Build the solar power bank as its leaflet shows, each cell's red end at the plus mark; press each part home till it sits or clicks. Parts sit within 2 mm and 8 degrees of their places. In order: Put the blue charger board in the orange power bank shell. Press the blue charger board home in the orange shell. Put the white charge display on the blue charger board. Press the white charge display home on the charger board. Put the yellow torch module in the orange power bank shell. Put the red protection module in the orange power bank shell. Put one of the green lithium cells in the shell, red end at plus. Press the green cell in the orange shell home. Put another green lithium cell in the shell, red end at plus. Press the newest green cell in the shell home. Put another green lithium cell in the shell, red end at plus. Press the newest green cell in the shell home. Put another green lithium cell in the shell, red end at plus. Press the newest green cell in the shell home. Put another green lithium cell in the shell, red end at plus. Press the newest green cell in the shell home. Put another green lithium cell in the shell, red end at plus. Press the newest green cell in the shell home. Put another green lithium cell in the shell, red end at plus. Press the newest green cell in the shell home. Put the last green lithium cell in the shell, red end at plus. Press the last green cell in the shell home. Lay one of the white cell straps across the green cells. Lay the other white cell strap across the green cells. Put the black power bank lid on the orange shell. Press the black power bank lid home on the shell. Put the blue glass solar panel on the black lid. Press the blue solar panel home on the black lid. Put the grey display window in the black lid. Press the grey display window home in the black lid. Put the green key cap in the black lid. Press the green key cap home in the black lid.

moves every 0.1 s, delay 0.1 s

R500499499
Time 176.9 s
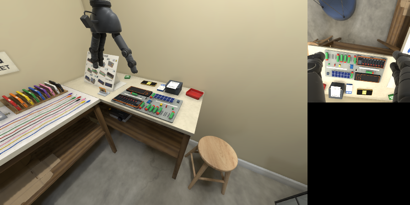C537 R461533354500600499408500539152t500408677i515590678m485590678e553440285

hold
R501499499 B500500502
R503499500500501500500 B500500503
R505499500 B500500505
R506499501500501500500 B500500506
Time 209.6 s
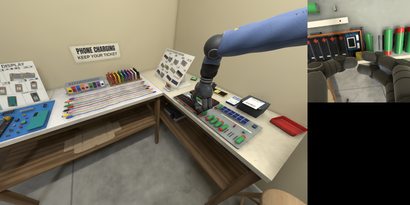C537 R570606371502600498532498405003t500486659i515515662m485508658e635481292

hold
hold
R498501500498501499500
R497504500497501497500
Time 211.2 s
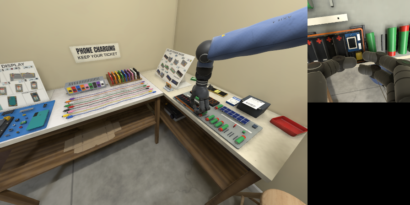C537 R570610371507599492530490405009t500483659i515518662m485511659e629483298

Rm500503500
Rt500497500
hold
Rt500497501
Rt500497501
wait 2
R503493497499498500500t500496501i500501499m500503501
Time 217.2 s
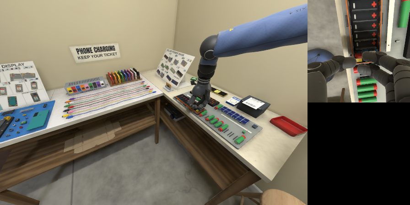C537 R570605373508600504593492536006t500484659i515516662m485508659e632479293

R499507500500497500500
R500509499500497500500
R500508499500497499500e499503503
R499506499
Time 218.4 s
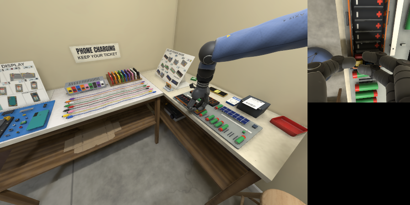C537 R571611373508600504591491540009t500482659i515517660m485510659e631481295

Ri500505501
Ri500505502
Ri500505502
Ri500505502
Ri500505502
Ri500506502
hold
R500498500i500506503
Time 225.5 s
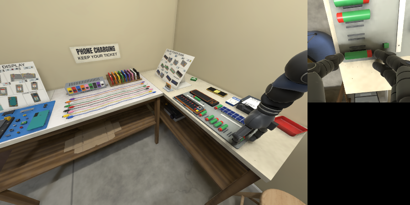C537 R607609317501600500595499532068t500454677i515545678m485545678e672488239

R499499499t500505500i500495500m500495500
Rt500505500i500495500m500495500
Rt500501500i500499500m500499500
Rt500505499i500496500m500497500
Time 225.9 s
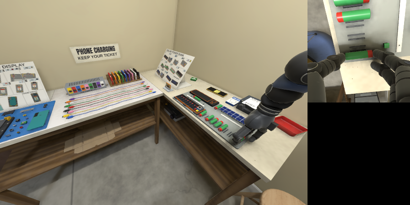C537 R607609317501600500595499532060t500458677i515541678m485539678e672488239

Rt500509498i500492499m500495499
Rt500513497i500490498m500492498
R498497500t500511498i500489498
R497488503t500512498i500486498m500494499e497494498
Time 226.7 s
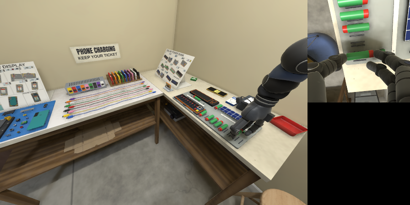C537 R601602327501600500595499532052t500462676i515543678m485529676e665481247

R467496557t500508498i500487498m500501500e470493556
R466499558t500507499i500488498m500502501e468497555
R466499558e466499553
R466499557i500487498e465502551
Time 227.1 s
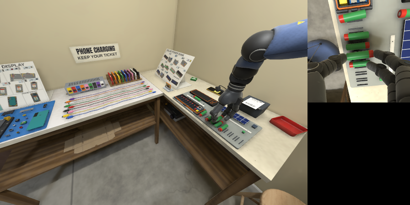C537 R588601351501600499595499532053t500461676i515543678m485530677e651478271

R465498558e463503549
R465499558
R466499558
R466498558
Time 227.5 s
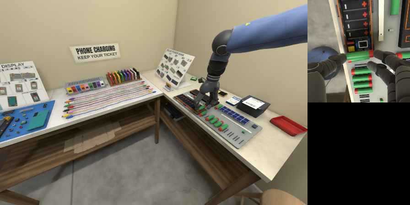C537 R574601376501600499595499532053t500461677i515542678m485531677e634479291

R466498558t500507499i500488498m500501500
R467498557
R469499554
R473499547i500487498
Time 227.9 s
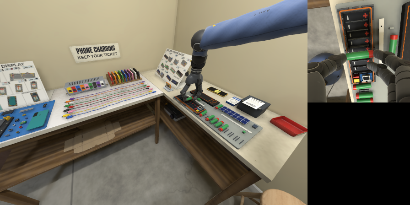C537 R561601400501600499595499532053t500461677i515542678m485532677e614483308

R477500539t500508499
R484501529m500499500
R489502519t500509498
R495501509t500508498i500488498
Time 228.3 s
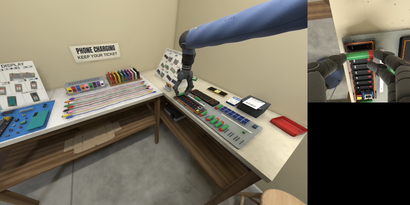C537 R554602413501600499595499532053t500461677i515542678m485531677e602487317

hold
Rt500506499i500490499m500501500
hold
R499499500i500489498
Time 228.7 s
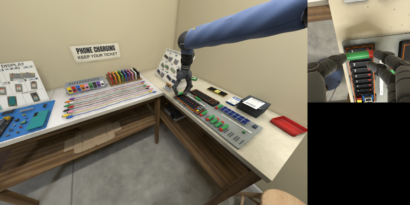C537 R554602414501600500595499532053t500461677i515542679m485531677e602487317

R499502500500500499500t500507499i500488498
R499504499
R498506499501501498500t500508499i500487498m500499500
R499507499
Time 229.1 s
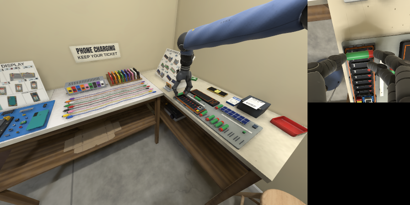C537 R554604414503600501595497532054t500461677i515542678m485532677e601488318

R499506499
R499503500t500508498i500489498
R499501500t500507498i500490498m500501500
R499501499t500505499i500492499
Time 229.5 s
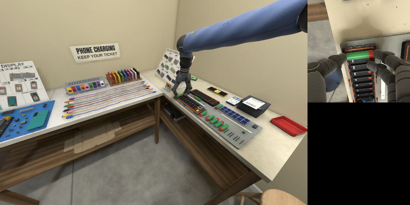C537 R553607414503600501595497532053t500461677i515542678m485531677e601489318

R499500499t500501500i500497500
Rt500499500i500501500
Rt500498500i500502500m500502500
Rt500497500i500503500m500503500
Rt500496500i500504500m500505500
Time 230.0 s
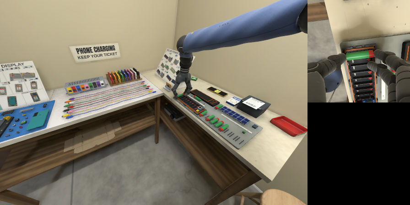C537 R554607414503600501595497532058t500459677i515545679m485533677e602489319

Rt500494500i500506500m500511501
Ri500502500
Rt500497500i500498500m500508501
Rm500508501
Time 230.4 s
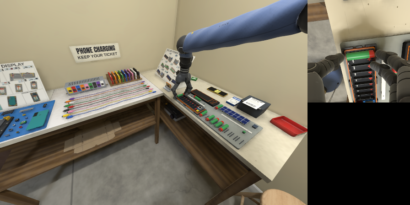C537 R553607414503600501595497532068t500453677i515548679m485539678e602489319

R499498500m500508501
R499493500m500509501
R500487500t500504500i500496500m500498501
R499484499t500512500i500488500m500488500
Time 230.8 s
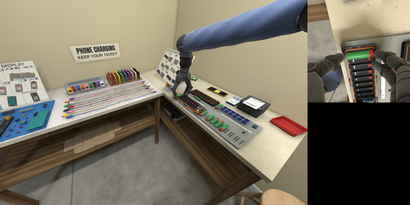C537 R553605414503600501595497531069t500454677i515545679m485545679e601488318

R499484499t500512500i500488500m500488500e494492498
R499489499500501500500t500512499i500487499m500487499
R499494500500502500500t500508500m500498500
R500497500500503501500t500504499i500497499m500496499
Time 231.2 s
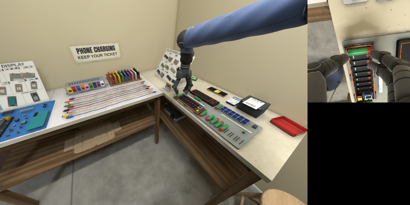C537 R554600414503600501595497530041t500468676i515531678m485531678e600485317

R500498500499503501500t500502500i500497500m500496500
R500498499t500505500i500496500m500495500
R499499499500502500500t500504500m500495500
R499499499500503501500t500501500i500499500m500499500
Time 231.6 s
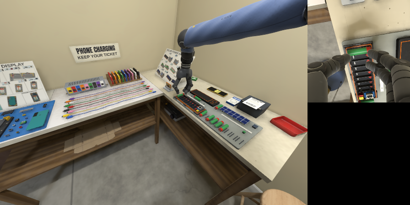C537 R554600414502600500596498527032t500472676i515528678m485527678e601485317

R500500500500503501500t500504499i500496499m500495499
R500501500500503501500t500501500i500498500m500499500
R499502500t500503499m500497499
R499502499500501500500t500507498i500495499m500495498
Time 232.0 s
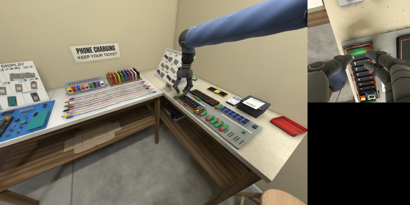C537 R554601414500600500597500523028t500474676i515525678m485524678e602487317

R499503499t500501500i500499500m500499500
R499504499t500498501m500502501
R499504499i500502501
R499504499
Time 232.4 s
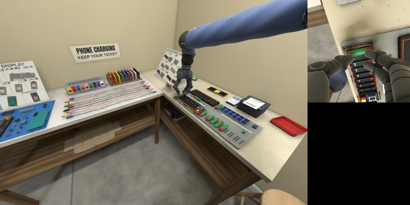C537 R554603414500600500597500523027t500475676i515524678m485524678e603488317

R498504499
R498505500
R499507500
R499508499t500499501
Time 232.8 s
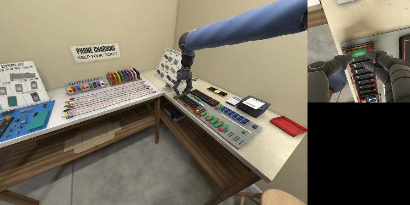C537 R554604414500600500597499523028t500474676i515524678m485525678e603489318

R499508499t500499501
hold
Rt500498501
hold
hold
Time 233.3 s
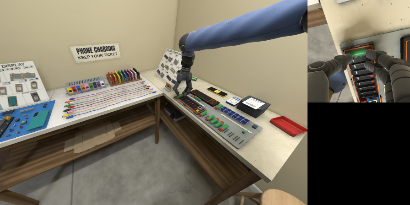C537 R554605414500600500597500523028t500475676i515525678m485525678e604490318

R502496498499500499500t500488501i500510501m500509500
R508487494498500499500t500476501i500521501m500517500
R524485486497499498500t500475500i500522500m500519500
R540488477495499496500t500487500i500513500
R552494471492498495500t500498500
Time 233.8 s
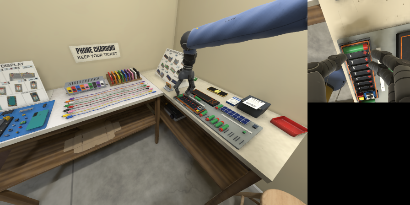C537 R562601410502600497597499523067t500452677i515543679m485541678e607485314

R555497469489498495500e503489492
R556499469488498494500t500502500e491483493
R556499469488498494500e486483495
R555498469488498494500e490490498
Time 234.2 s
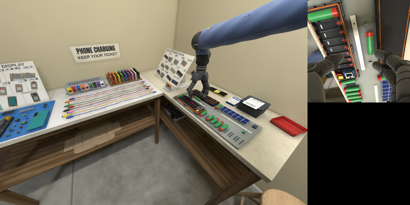C537 R585601397509598483596496527070t500453677i515546679m485545678e607478309

R554498471489498494500e488492500
R547500475491498495500e485490500
R538500479493499496500e488493500
R527502484495499497500
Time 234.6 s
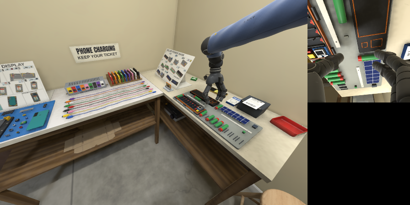C537 R606601385515594470595494530070t500453677i515546679m485545678e604474307

R518506489497499498500
R508504495
R502501498
hold
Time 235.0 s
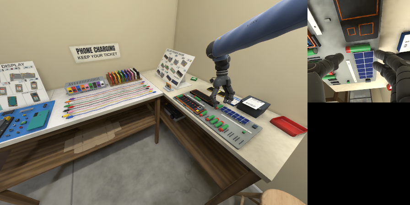C537 R613603381517593467595494531070t500453677i515546679m485545678e605474307

R498498499500500499500
hold
R499499500
hold
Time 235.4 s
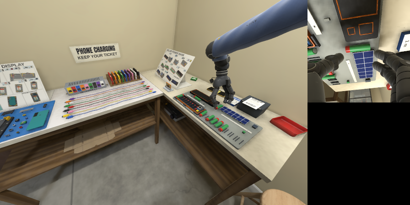C537 R613603381518593467595493531070t500453677i515546679m485545678e605474307

hold
R499499500
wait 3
R499503499
R498507498
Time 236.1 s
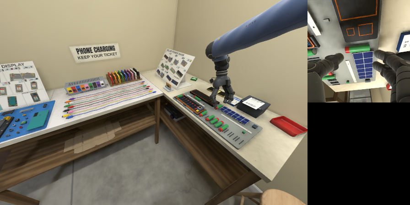C537 R613603381518593467595493531070t500453677i515546679m485545678e605474307

R498509498
R498508499
R499505499
R499503499
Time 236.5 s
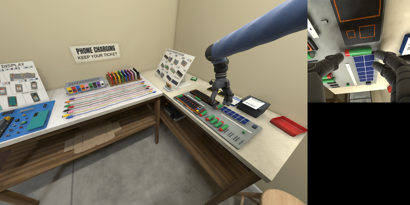C537 R613607381518593467595493531070t500453677i515546679m485545678e606476308

R499501499
R498501500t500504500i500496500m500496500
Rt500505500i500495500m500495500
Rt500505500i500495500m500495500
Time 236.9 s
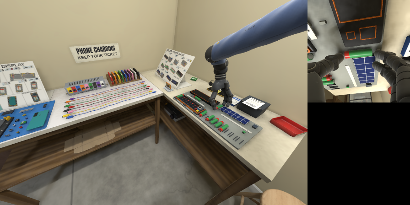C537 R613609381518593467595493531067t500455677i515544679m485543678e606477308

R499498499t500506500i500494500m500495500
Rt500503499i500498499m500499500
Rt500507498i500495498m500496499
Rt500510498i500491498m500493499
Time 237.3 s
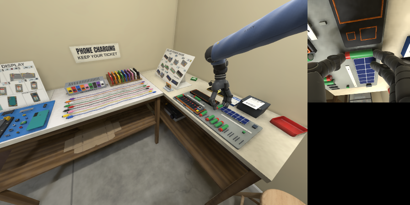C537 R613609381518593467595493531059t500458677i515542678m485539678e606477308

Rt500511497i500489498
R499497500t500511498i500487498m500493499
R498488500501501500500t500511498i500486498m500495499
R495479501502504499500i500485498
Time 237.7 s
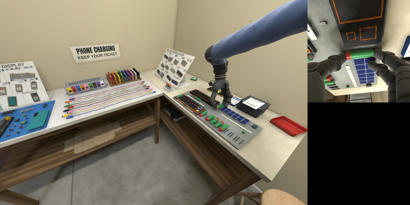C537 R613608381518593467595493531053t500461676i515542678m485532677e606476308

R486479505506514497500t500511498
R476486511509525495500
R473493513512533495500
R473497514513537495500
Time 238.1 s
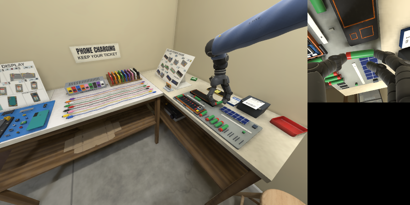C537 R606601385515595472599486505052t500462676i515543678m485529676e611476305

R474498512513538496500
R474498512513538497500t500509499
R475498511513539499500i500485498
R477498510512539500500
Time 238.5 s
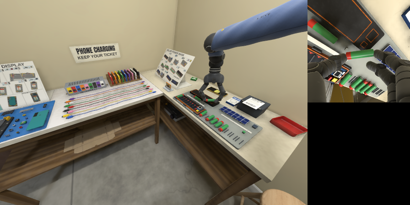C537 R595601390509598484585484450052t500462676i515543678m485529676e622481303

R478498510511539501500t500508498i500488498m500501500
R478499510510540502500t500507498m500502500
R478499510509540504500t500506499i500489499
R478499510508540505500i500487498e520520497
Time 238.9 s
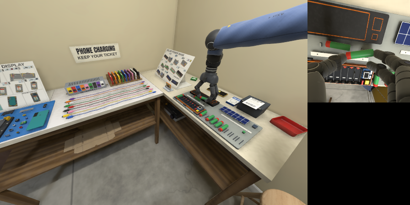C537 R587601395503600495550494413052t500461676i515542678m485530676e629487301

R478499510508540506500t500510498i500485498m500499500e518519498
R478498510507539507500t500511498m500498500
R478499509507539508500t500512498m500497500
R478499510506540509500i500485497
